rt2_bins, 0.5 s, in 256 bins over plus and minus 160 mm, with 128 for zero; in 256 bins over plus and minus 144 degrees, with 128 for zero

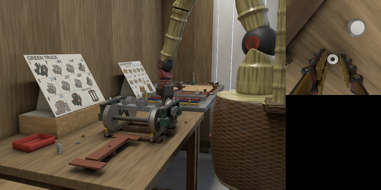R 463 -212 20, 0 0 -100, 71 -70 0, 28. Base. Camera 62 1103 364, 37 -92 -16, -93 -37 -1

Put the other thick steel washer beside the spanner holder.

0 129 128 145 128 128 128 195 128 128 128
